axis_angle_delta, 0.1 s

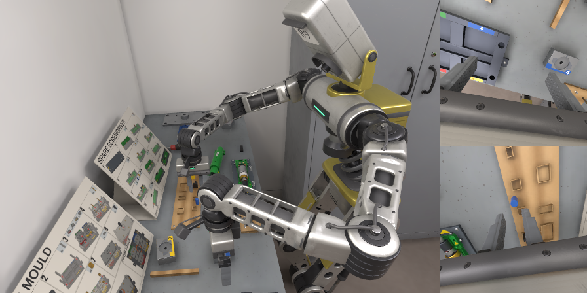R 510 -79 76, -1 0 -100, 99 -10 -1, 27. L 465 297 153, 0 0 -100, 0 -100 0, 110. Base. Camera 496 765 758, -8 -85 -52, -99 14 -7

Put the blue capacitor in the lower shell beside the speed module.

right position: 0.3 0.1 -1.6; rotation: 0.28 -0.95 -0.11 0.4
left position: 0.0 0.0 0.0
base: 0.0 0.0 0.0
